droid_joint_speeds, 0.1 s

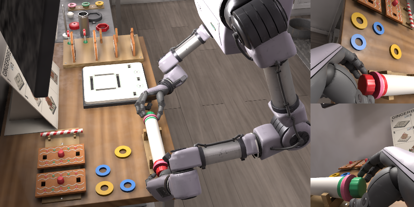R joints -38 25 90 144 -48 -84, 203 -184 915, 26 84 -47, 91 -5 41, 43, tips 15 18 124, 23 75 125, 5 75 125, -11 40 66, -27 38 59. L joints -28 4 112 49 -74 27, 228 108 916, -36 -84 -41, -79 4 61, 43, tips 15 -18 124, 23 -76 125, 5 -76 125, -11 -40 66, -27 -38 59. Torso joints 651. Base. Camera 459 1032 1926, -17 -77 -61, -98 22 0

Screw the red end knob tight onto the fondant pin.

[0.76, -0.33, -1.63, 0.47, -2.02, -1.80, 0.55, 0.000, 0.000, 0.000, 0.000, 0.000, 0.000, 0.000, 0.000, 0.000, 0.000, 0.000, 0.000, 0.000, 0.000, 0.000, 0.64, -0.12, -0.48, -0.27, -1.35, 1.23, 0.55, 0.000, 0.000, 0.000, 0.000, 0.000, 0.000, 0.000, 0.000, 0.000, 0.000, 0.000, 0.000, 0.000, 0.000, 0.000, 0.001, 0.000, 0.000, 0.00]
